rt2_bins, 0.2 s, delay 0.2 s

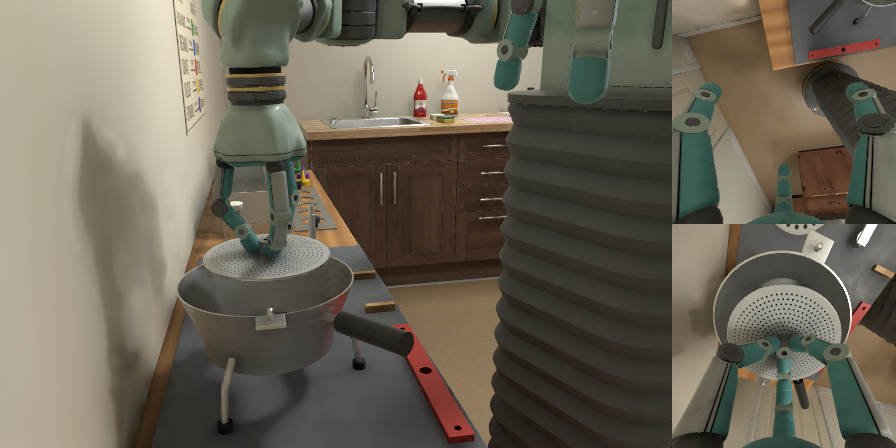R 621 -41 178, 0 0 -100, -87 50 0, 12, tips 0 -14 146, 13 8 146, -12 7 147. L 505 266 353, 0 0 -100, 0 -100 0, 142, tips 0 82 147, 71 -41 147, -71 -41 147. Base. Camera 824 493 362, -46 -84 -28, -87 48 -3

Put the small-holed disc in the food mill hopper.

0 129 127 105 132 129 128 255 128 128 128 128 128 128 128 128 128 128 128 128 128 128 128 0 128 128 128 128 128 128 128 128 128 128 128 128
